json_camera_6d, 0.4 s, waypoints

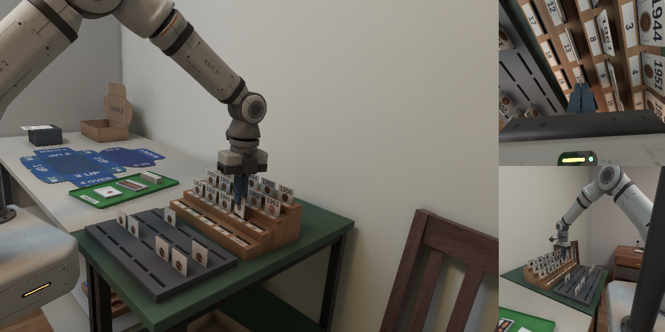R -23 81 839, -8 96 28, 88 -6 48, 0. Base. Camera 1238, 8 -96 -28
{"arm": {"position": [-0.023, 0.081, 0.839], "rotation": [-0.475, -0.281, 0.834, 0.876, -0.064, 0.478], "gripper": 0.000}, "base": [0.000, 0.000, 0.000]}

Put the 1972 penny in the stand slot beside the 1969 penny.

{"arm": {"position": [-0.021, 0.079, 0.848], "rotation": [-0.667, -0.254, 0.700, 0.741, -0.129, 0.659], "gripper": 0.000}, "base": [0.000, 0.000, 0.000]}
